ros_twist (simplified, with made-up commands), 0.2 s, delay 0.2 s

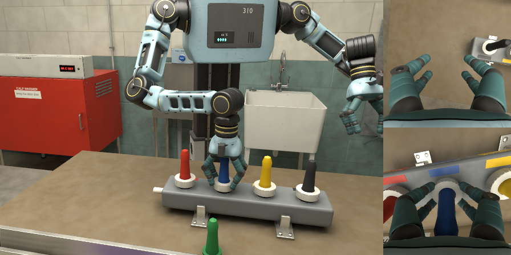R 425 -116 104, 0 0 -100, 52 86 0, 41, tips 19 -28 130, 19 29 131, -19 29 131, -19 -29 130. L 481 260 251, 42 -4 -90, -22 -97 -6, 60, tips 19 38 131, 19 -38 131, -19 -38 131, -19 38 131. Base. Camera 1101 -337 493, -93 18 -32, 19 98 0

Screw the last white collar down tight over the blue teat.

right_twist: {linear: {x: 0.000, y: 0.000, z: 0.000}, angular: {x: 0.00, y: 0.00, z: 0.69}}
right_gripper: {position: 0.051}
right_thumb: {thumb_x: 0.001, thumb_y: -0.022, thumb_z: 0.000}
right_index: {index_x: 0.000, index_y: 0.028, index_z: 0.000}
right_middle: {middle_x: 0.000, middle_y: 0.027, middle_z: 0.000}
right_ring: {ring_x: 0.000, ring_y: -0.027, ring_z: 0.001}
left_twist: {linear: {x: 0.000, y: 0.000, z: 0.000}, angular: {x: 0.00, y: 0.00, z: 0.00}}
left_gripper: {position: 0.060}
left_thumb: {thumb_x: 0.000, thumb_y: 0.000, thumb_z: 0.000}
left_index: {index_x: 0.000, index_y: 0.000, index_z: 0.000}
left_middle: {middle_x: 0.000, middle_y: 0.000, middle_z: 0.000}
left_ring: {ring_x: 0.000, ring_y: 0.000, ring_z: 0.000}
cmd_vel: {linear: {x: 0.000, y: 0.000}, angular: {z: 0.00}}
